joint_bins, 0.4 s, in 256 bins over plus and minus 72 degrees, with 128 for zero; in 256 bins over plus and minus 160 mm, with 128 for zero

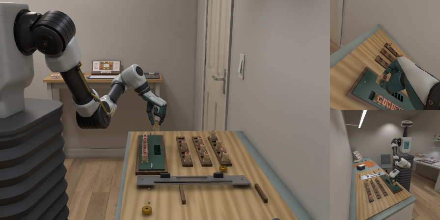R joints 27 6 80 -28 -99 65, 499 -371 101, -8 3 -100, 25 -97 -5, 4, tips 15 33 124, 16 61 125, 7 44 64, -10 41 57, -22 41 52. Torso joints 448. Base. Camera -928 -672 546, 95 18 -26, 18 -98 1

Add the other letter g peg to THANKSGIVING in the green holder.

130 124 121 128 121 126 0 128 128 128 128 128 128 128 129 128 128 129 127 128 128 128 128 128 128 128
